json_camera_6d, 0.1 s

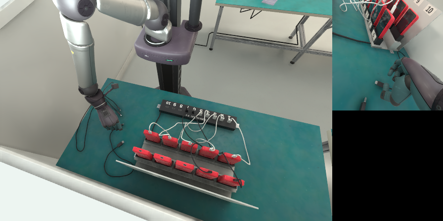R -243 75 788, 12 51 85, 52 70 -49, 11, tips 17 29 107, 17 65 108, 7 43 74, -10 40 65, -21 39 59. Base. Camera 754, -6 -45 -89
{"arm": {"position": [-0.243, 0.075, 0.788], "rotation": [0.843, -0.505, 0.185, 0.525, 0.698, -0.488], "gripper": 0.011, "thumb": [0.017, 0.029, 0.107], "index": [0.017, 0.065, 0.108], "middle": [0.007, 0.043, 0.074], "ring": [-0.010, 0.040, 0.065], "little": [-0.021, 0.039, 0.059]}, "base": [0.000, 0.000, 0.000]}

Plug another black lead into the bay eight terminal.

{"arm": {"position": [-0.255, 0.081, 0.787], "rotation": [0.874, -0.459, 0.160, 0.472, 0.727, -0.499], "gripper": 0.011, "thumb": [0.018, 0.028, 0.107], "index": [0.017, 0.066, 0.108], "middle": [0.007, 0.043, 0.074], "ring": [-0.010, 0.040, 0.065], "little": [-0.021, 0.039, 0.059]}, "base": [0.000, 0.000, 0.000]}
